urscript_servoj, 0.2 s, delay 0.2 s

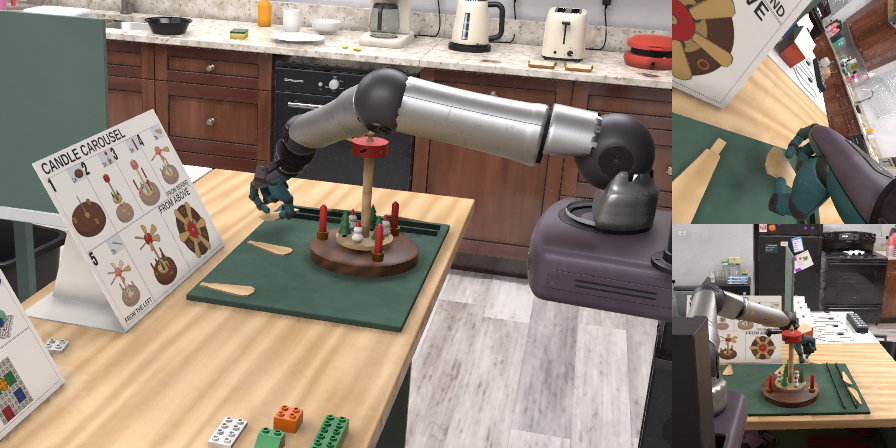R joints -7 82 -59 60 70 27 -35, 723 -271 44, -11 -29 -95, 94 -34 -1, 18, tips 17 23 107, 17 68 108, 7 45 63, -10 42 56, -22 42 51. Torso joints 778. Base. Camera -16 1450 689, 31 -89 -33, -94 -35 4
servoj([-0.1284, 1.4362, -1.0212, 1.0417, 1.2260, 0.4789, -0.6053])
rq_move(207)
set_thumb([0.017, 0.023, 0.107])
set_index([0.017, 0.068, 0.108])
set_middle([0.007, 0.045, 0.063])
set_ring([-0.010, 0.042, 0.056])
set_little([-0.022, 0.042, 0.051])
set_torso([0.778])
set_base([0.000, 0.000, 0.0000])

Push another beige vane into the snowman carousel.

servoj([-0.2158, 1.2259, -0.9842, 1.2657, 1.2655, 0.5206, -0.8015])
rq_move(247)
set_thumb([0.017, 0.030, 0.104])
set_index([0.019, 0.058, 0.103])
set_middle([0.007, 0.045, 0.062])
set_ring([-0.011, 0.043, 0.056])
set_little([-0.021, 0.041, 0.051])
set_torso([0.779])
